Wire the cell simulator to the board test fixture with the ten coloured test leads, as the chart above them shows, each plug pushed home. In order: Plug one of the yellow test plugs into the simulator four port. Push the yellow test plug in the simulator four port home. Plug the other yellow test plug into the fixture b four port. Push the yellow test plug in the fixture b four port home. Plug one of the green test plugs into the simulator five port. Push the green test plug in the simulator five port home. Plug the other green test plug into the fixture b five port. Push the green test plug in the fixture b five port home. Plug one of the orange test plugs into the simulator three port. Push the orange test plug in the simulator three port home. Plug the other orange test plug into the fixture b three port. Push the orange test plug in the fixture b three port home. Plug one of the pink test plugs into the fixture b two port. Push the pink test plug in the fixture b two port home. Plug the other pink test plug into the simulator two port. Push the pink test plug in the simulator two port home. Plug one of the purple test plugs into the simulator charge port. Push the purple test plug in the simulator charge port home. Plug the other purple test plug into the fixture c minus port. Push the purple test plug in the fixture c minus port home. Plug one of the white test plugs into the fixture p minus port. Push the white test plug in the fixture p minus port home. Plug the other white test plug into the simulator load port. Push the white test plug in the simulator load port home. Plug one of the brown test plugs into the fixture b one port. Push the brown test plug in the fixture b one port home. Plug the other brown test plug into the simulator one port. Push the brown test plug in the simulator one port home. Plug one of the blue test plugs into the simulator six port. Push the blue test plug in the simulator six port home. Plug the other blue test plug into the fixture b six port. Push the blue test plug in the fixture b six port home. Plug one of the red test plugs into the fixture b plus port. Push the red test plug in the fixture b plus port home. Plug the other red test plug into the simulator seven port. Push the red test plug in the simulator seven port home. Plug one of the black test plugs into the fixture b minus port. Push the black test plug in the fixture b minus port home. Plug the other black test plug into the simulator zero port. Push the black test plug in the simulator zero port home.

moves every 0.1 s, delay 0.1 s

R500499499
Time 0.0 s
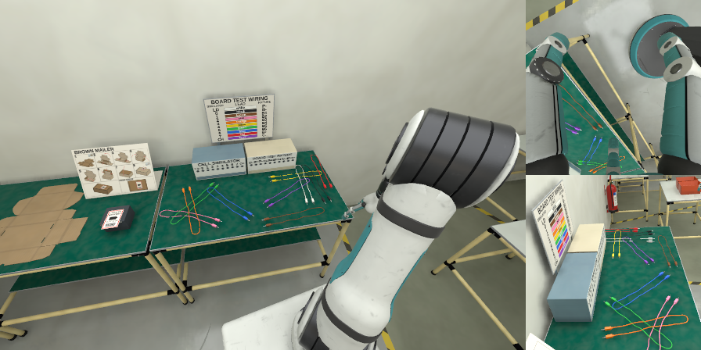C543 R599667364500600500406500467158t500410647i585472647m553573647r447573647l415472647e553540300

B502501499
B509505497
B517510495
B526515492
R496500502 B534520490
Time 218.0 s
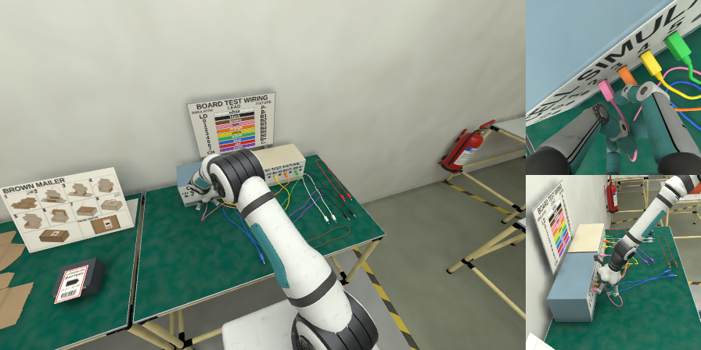C543 R427699424484587547529550418039t500528600i514497642m516522609r484522608l485497642e486579333

Ri506497503l495498502
Ri503498503l499498503
Ri498498502l502499502
Ri496498501l501499502
Ri496497501
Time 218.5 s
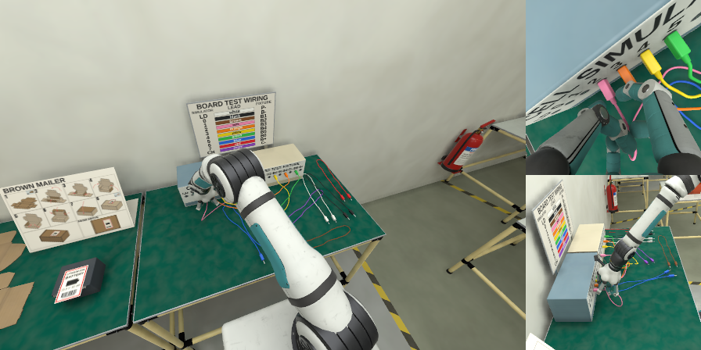C543 R428699424484587547529550418039t500528600i515495644m516522609r484522608l483495645e486579333

Ri498498502
Ri503500502
Ri504501501
R501498499i508503501
R502496496i510504501
R504491492i511504501
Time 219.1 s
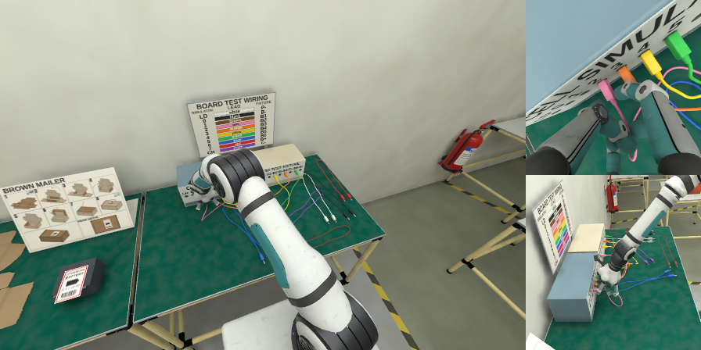C543 R427699423484587547529550418039t500528600i517495645m516522609r484522608l482494645e486579333

R507482485i510502502
R508474481i500499501
R506477483i494497501l501500501
R504485489i492497500
R503493495
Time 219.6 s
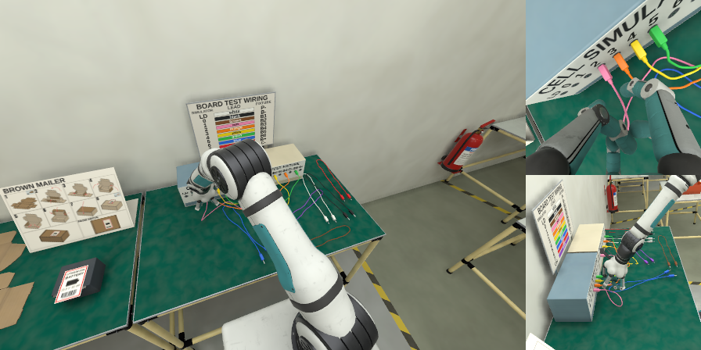C543 R430689416484587547529550418039t500528600i521495647m516522609r484522608l482494646e490568327

hold
Ri498500500
hold
B500501500
B500508500
B499518500
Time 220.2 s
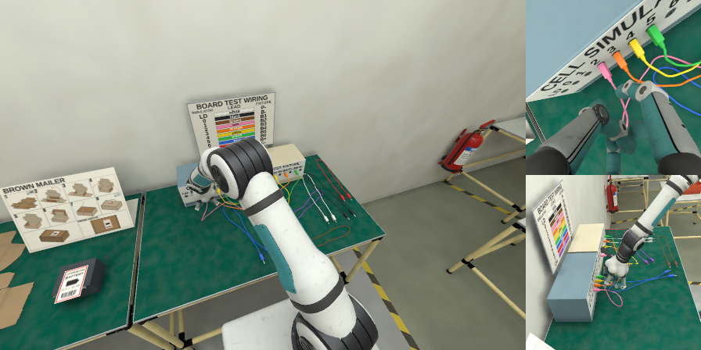C543 R430689415484587547528550418039t500528600i517495647m516522609r484522608l483495646e489568326

B499524500
R498499498 B500519500
hold
hold
hold
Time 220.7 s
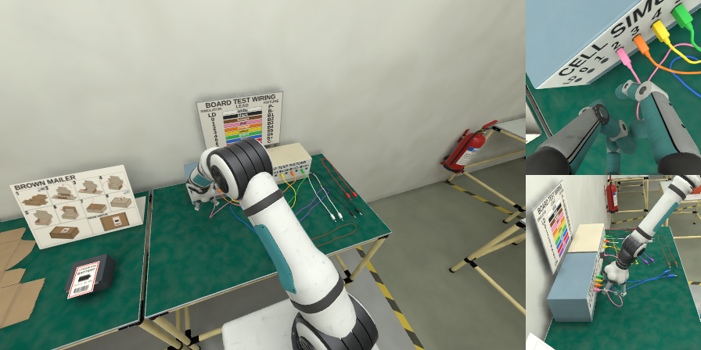C543 R431689416485587547529550418039t500528600i517495647m516522609r484522608l483495646e492567327

hold
hold
hold
hold
hold
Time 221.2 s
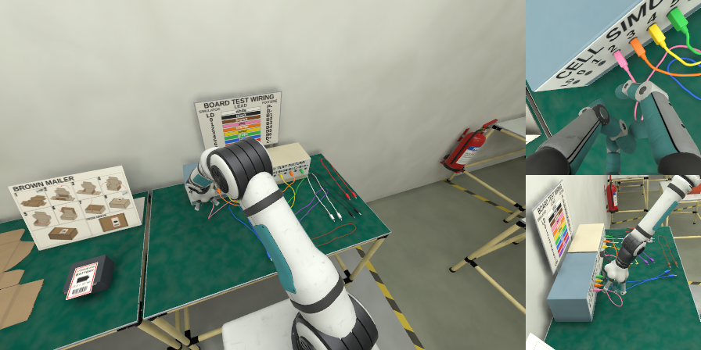C543 R430689415484587547529550418039t500528600i517495647m516522609r484522608l483495646e490568327

R503499499500502500500
R505499499499505500500
R510498498496513499500
R518498497494522499500
R526498496492533500500
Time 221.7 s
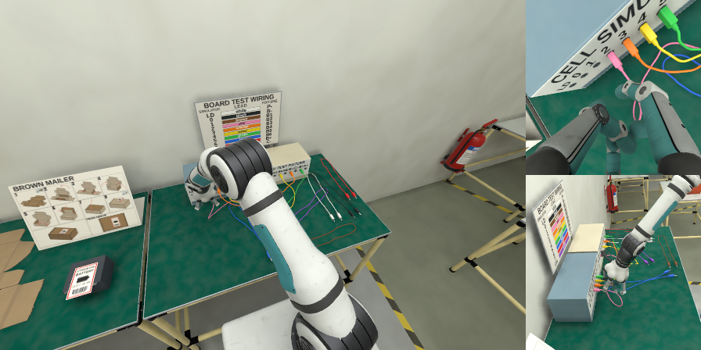C543 R434689415492589545517546413039t500528600i517495647m516522609r484522608l483495646e490568326

R533498496491542501500
R538498496490548502500
R541498497490550503500
R542498498491551505500
R543498497493552507500
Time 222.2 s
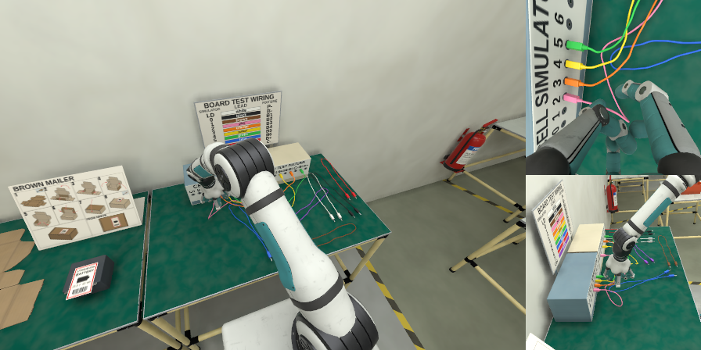C543 R453689413518595524443530424039t500528600i517495647m516522609r484522608l483495646e493570331

R543498497495552507500
R544498497497551506500
R545498497498551504500
R545499497499551502500
R545499497500551500500
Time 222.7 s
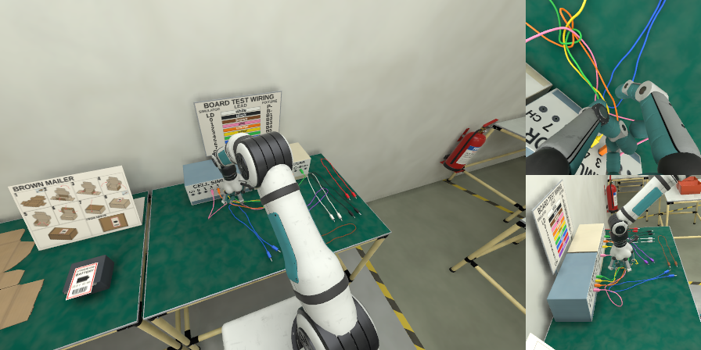C543 R476688411517598499402517505039t500528600i517495647m516522609r484522608l483495646e504569336

R545499497499550499500
R546499497498550497500
R547500496496551496500
R547500496494551496500
R547500497492551496500
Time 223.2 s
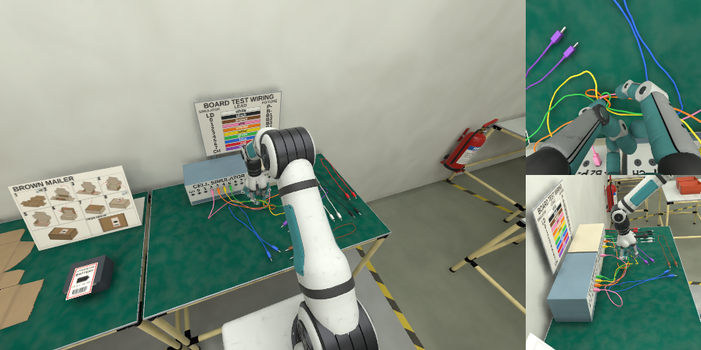C543 R498689409513598483441522578039t500528600i517495647m516522609r484522608l483494646e514568340

R548500496491551498500
R548501494491550500500
R546503494491548501500
R543508494492544502500
R534519494493535504500
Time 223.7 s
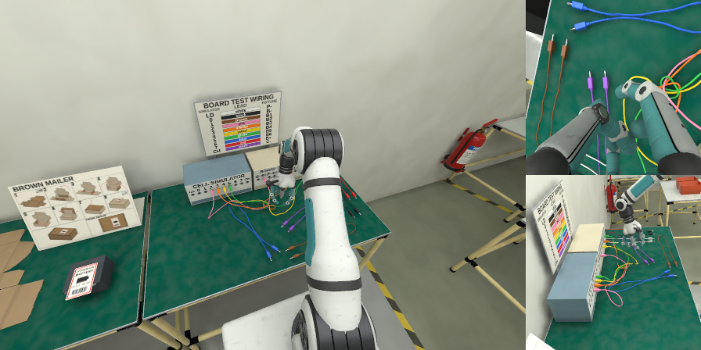C543 R525690406485592464535539585039t500528600i517495647m516522609r484522608l483494646e536573346

R523530494493525505500
R510537494495514504500
R502537494497506502500
R498525495499502501500
R498512496
